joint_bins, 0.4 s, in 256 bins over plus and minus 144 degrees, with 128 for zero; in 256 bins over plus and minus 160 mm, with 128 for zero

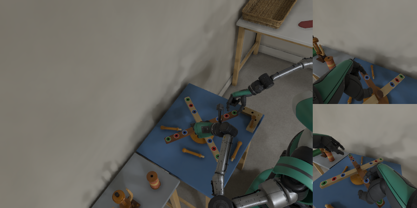R joints 95 66 -90 129 72 -37 71, 449 -44 192, -11 62 -78, 98 22 3, 21, tips 15 22 124, 15 73 126, 6 43 74, -10 40 66, -21 39 59. L joints 89 60 -75 130 41 -82 128, 534 146 233, 45 -45 -77, -71 -71 0, 28, tips 16 -17 125, 16 -77 126, 7 -43 74, -10 -40 66, -21 -39 59. Torso joints 229. Base. Camera 111 725 1401, 47 -38 -80, -76 -64 -15

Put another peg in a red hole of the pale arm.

128 128 128 128 128 128 128 54 128 128 128 128 128 128 128 128 128 128 128 128 128 128 128 128 128 128 128 128 128 128 74 128 128 128 128 128 128 128 128 128 128 128 128 128 128 128 128 147 126 117
